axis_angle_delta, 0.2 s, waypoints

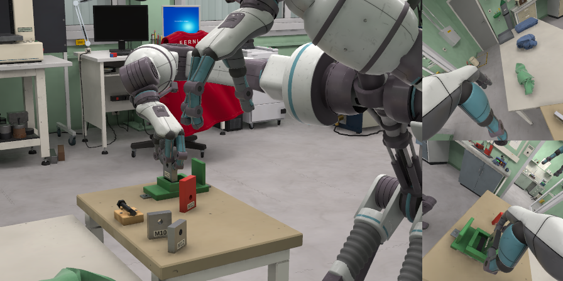R 558 -327 68, -1 1 -100, 31 95 0, 27, tips 24 26 134, 25 89 135, 8 56 79. L 859 109 319, 0 0 -100, -100 0 0, 119, tips 22 14 152, 30 -130 154, 6 -130 154. Camera 1656 807 524, -72 -65 -24, -67 74 0

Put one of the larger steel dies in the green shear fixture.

right position: 0.0 0.0 -0.5; gripper: 1.2; thumb: 0.2 2.0 -0.7; index: 0.3 -2.0 -0.8; middle: 0.0 0.0 0.0
left position: 0.0 0.0 0.0
